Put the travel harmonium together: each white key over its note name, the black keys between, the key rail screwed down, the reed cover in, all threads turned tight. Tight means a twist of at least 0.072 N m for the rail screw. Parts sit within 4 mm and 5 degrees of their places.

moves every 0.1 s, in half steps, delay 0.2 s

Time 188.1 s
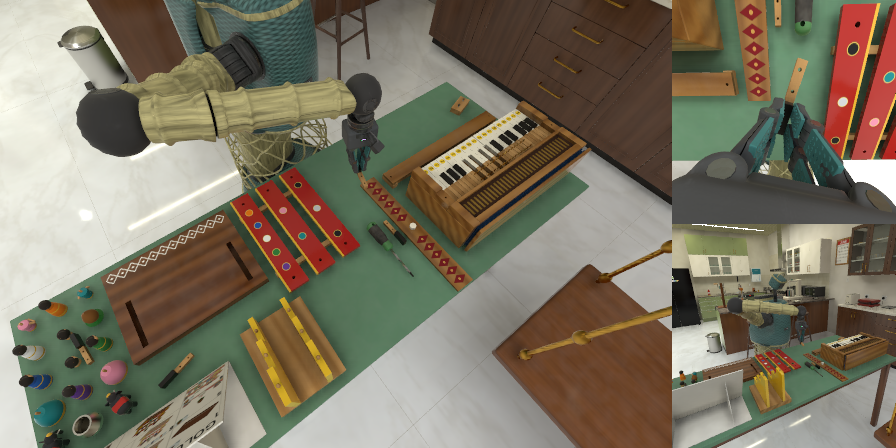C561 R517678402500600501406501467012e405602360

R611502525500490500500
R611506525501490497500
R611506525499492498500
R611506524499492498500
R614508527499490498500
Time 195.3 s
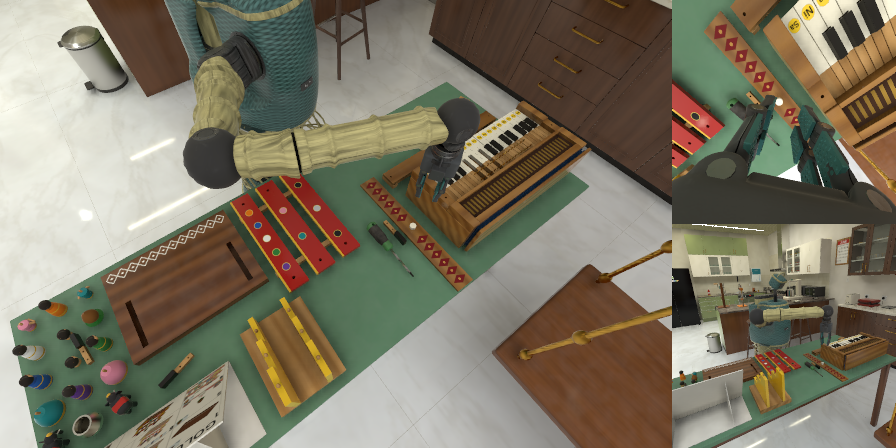C561 R559675374501600500596499472032e440622354

R465564469498430501500e464548483
R480576484500430500500
R491578495501434502500
R498564501500454500500
R502546504500476500500
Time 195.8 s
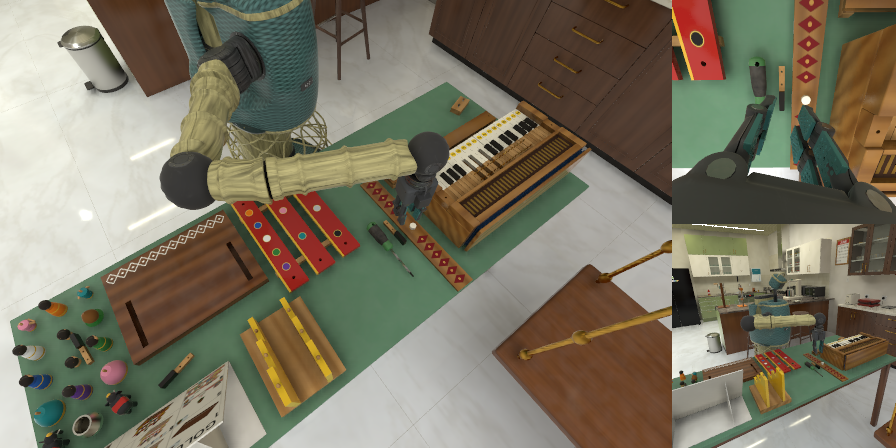C561 R547688364501600500592499539032e427633349

R501522502
R501508502498498501500
hold
R501498502500500500500
hold
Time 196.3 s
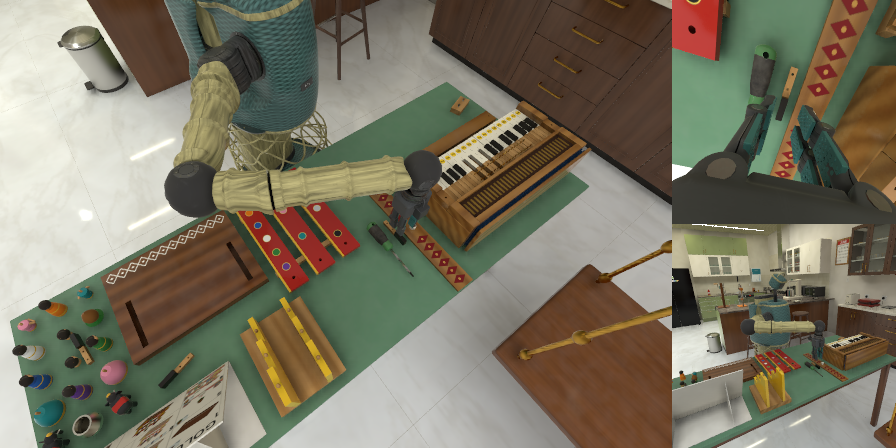C561 R547699364500600500581500559032e427638348

hold
hold
hold
R501520493501500497492
R503544488504502494500
R503556488504502494500
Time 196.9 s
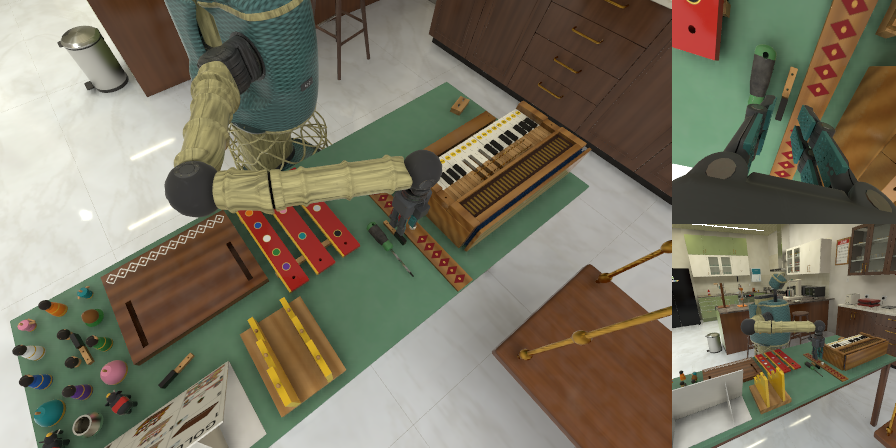C561 R547699364500600500580500559032e427638348

R502554490504502494500
R501542497
R500528500
R501516502
hold
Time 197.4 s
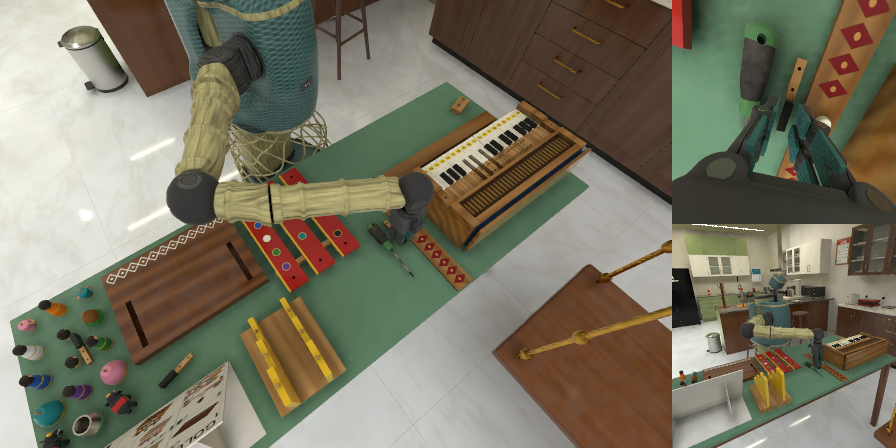C561 R548712361504600503581495558024e426644347

hold
R499498503500500500483
hold
hold
hold
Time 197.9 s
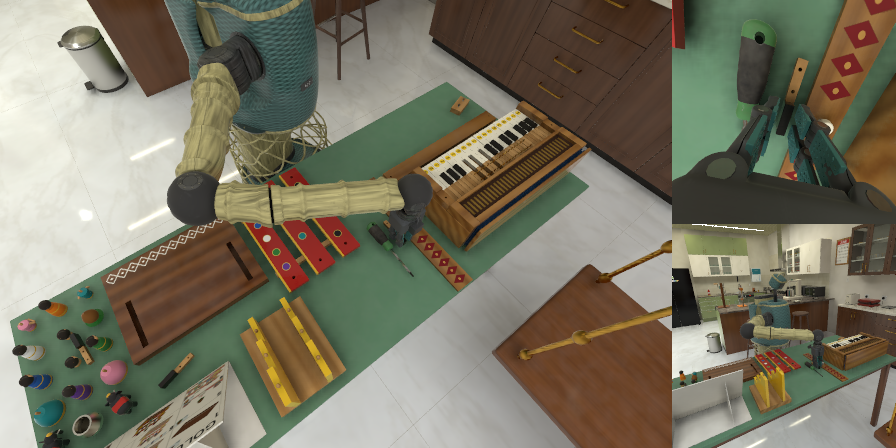C561 R548713361504600503581494558019e426645347

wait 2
R500468500500508500500e498494501
R499436498498520501500e494480502
R497414499498542501500
R497404499500562500500
R497402497501570502500
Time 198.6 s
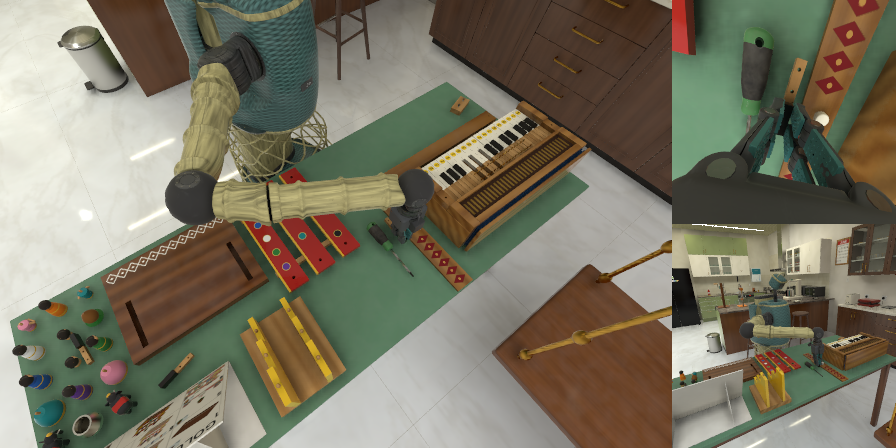C561 R548707361505600503585495552012e425643347

R499402498501572502500
R511406511499572503500
R525414524499572503500e530454515
R546440541500570500500
R562468554500570500500
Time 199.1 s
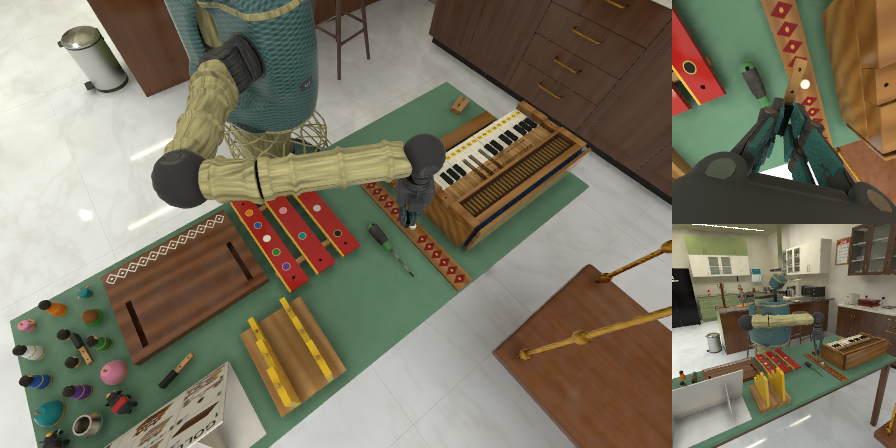C561 R548681361505600500599495490012e425629350

R572490563500572500500
R574500566500572500500
R571504565500572500500
R571506565500572500500e583480532
R574506566499572498500e583482536
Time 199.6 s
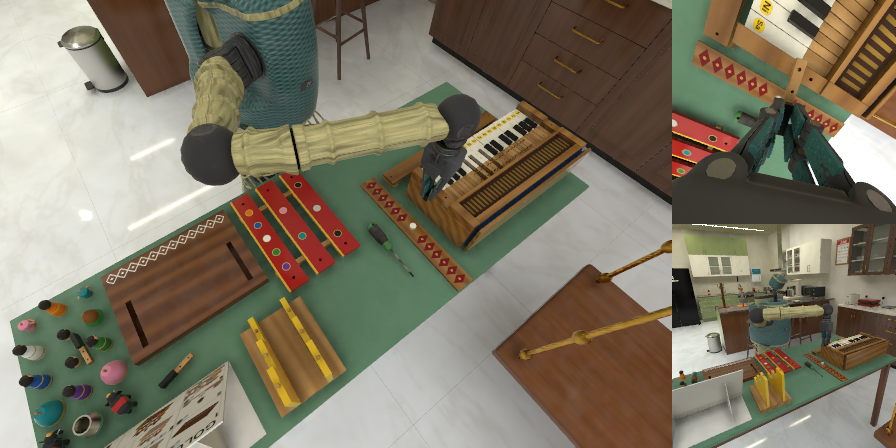C561 R564672376503600497571496430012e444619356

R574506566499570498500e583480541
R572502567500570500500e582480545
R572504567500572500500
R571506565499572498500
R571504565499572498500
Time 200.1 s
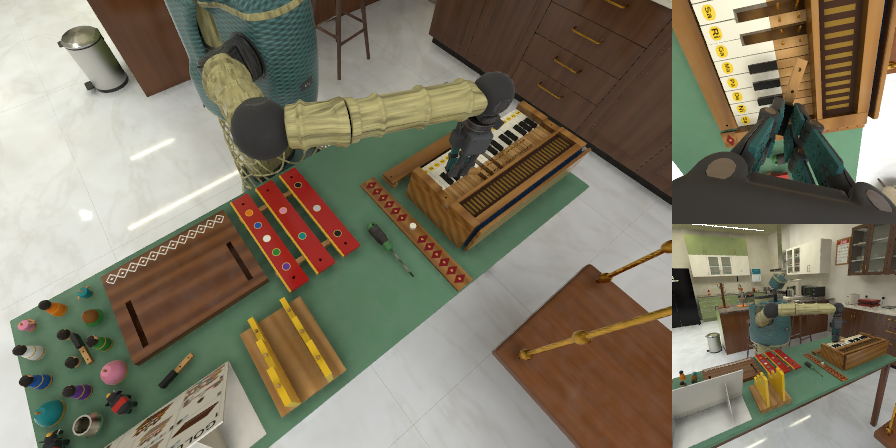C561 R584674394500600496511496401012e467613367

R571504565499572498500
R573504564499570498500
R570506562499568498500
R563510556499562498500
R544516542499542498500
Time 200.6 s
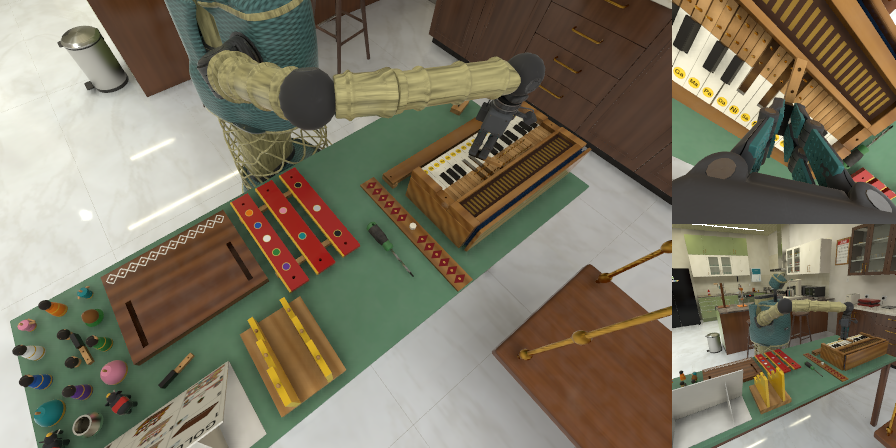C561 R604675412497600497445496416012e489609383

R526518526501522497500
R511512511501510497500
R503504503
hold
hold
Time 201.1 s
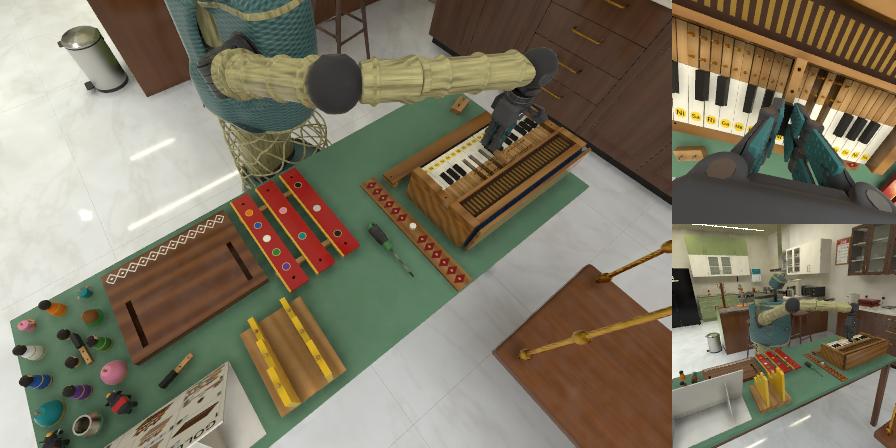C561 R615679422497600498420497440012e500610393

hold
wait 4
R497502499
R497506499
R497510499498500501500
R498512501
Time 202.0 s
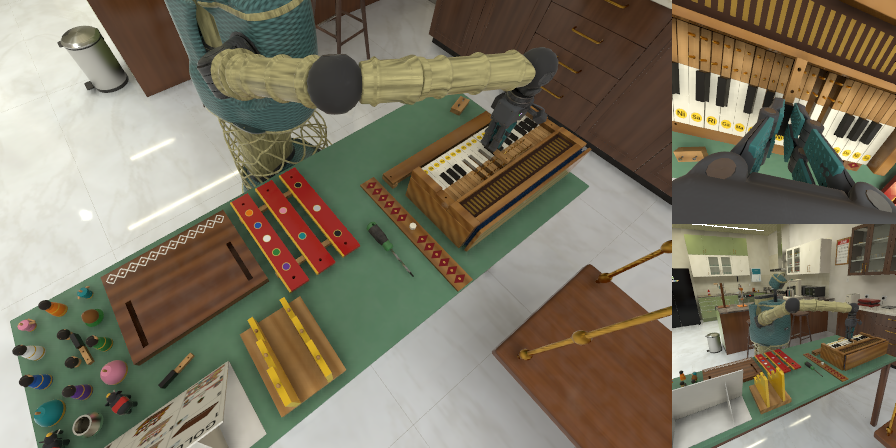C561 R615679422498600498420497440012e500610393

R499510503
R501510502
R500510500
R500510500
R500508500
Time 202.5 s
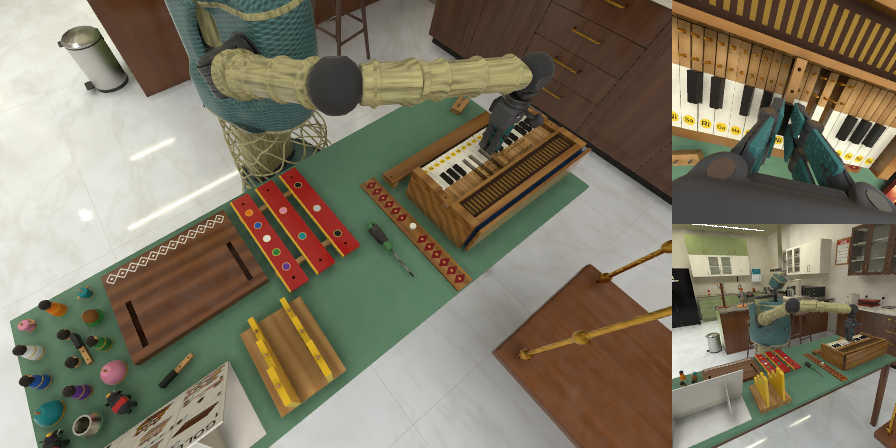C561 R614682422497600497420496440012e500611392

R500510500
R500510500
R500510500
R500508500
hold
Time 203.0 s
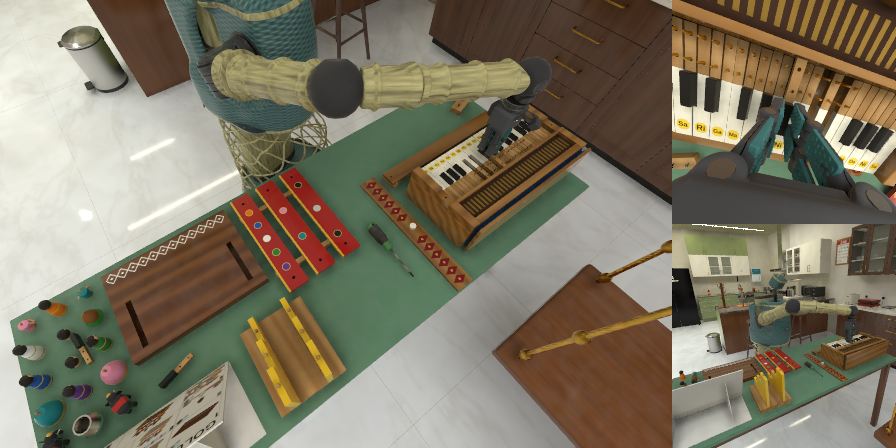C561 R614685422497600497420496440012e500612392

R500502500
hold
hold
R500500500500500500510
R500500500500500500507
hold
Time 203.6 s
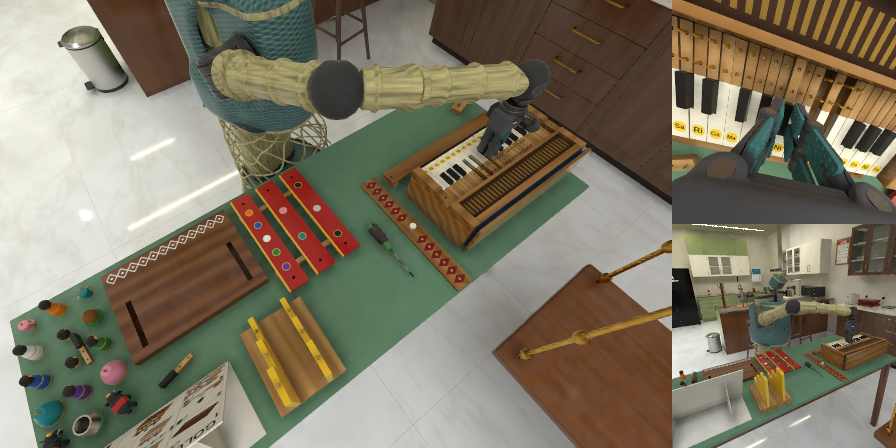C561 R614686422497600497420496440012e500613392

hold
hold
hold
R501472502
R501442502
R501424502
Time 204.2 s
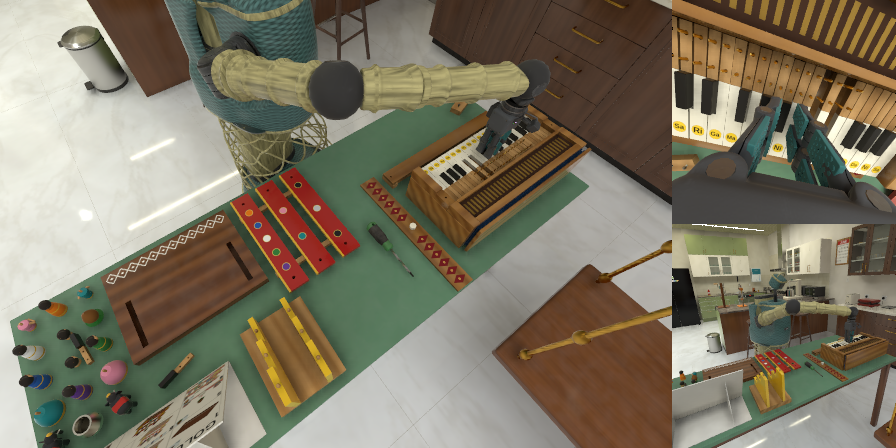C561 R614686421497600497420496440019e500613392

R499426503
R500440500
R499458498
R500478500
hold
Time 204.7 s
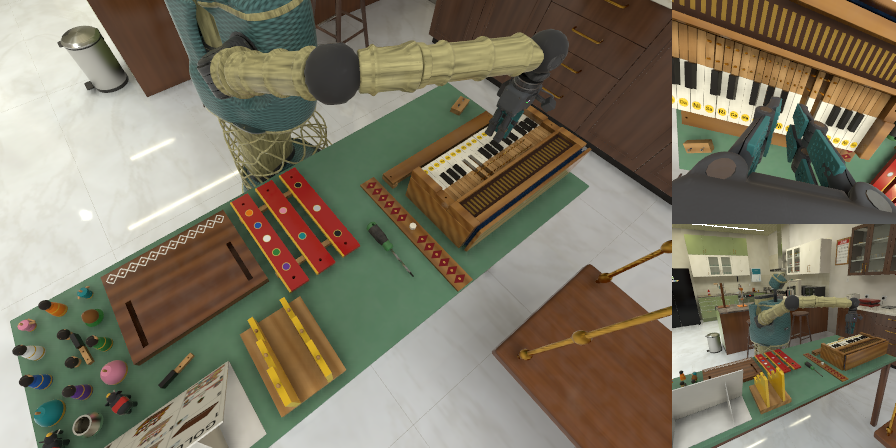C561 R614668422497600497420496440019e499605395

hold
hold
R501500502 B500500498
B501500491
B504500478
R497500497 B507500464
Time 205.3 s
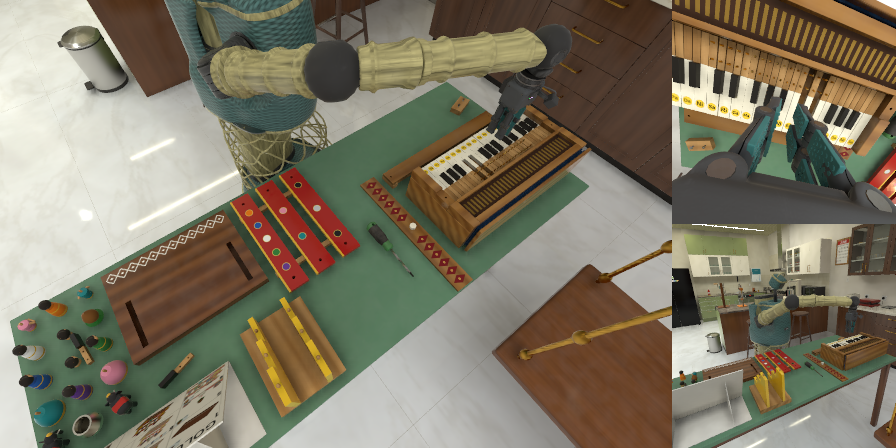C561 R614666421497600497420496440019e499604395

R496500495 B509500451
R498498496 B510499440
R499498498 B512499433
R497500499 B513499430
B513499431
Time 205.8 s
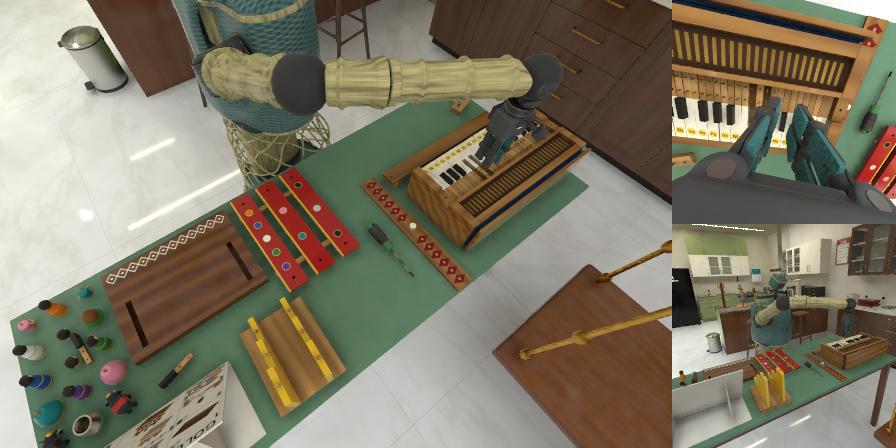C561 R598667392497600498412496453019e480604384

R498498501 B512499435
B510499442
B508499453
R503500503 B506500467
R506500502 B504500482
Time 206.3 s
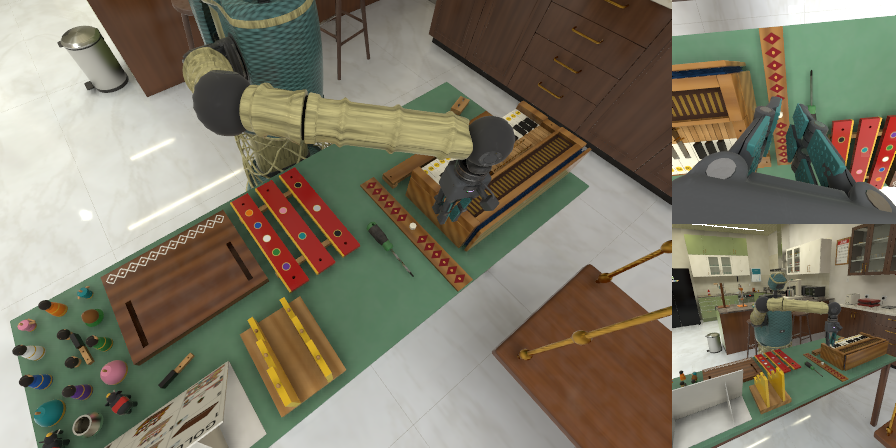C561 R563666351497600499403496477019e446604372

hold
R505500504
hold
hold
hold
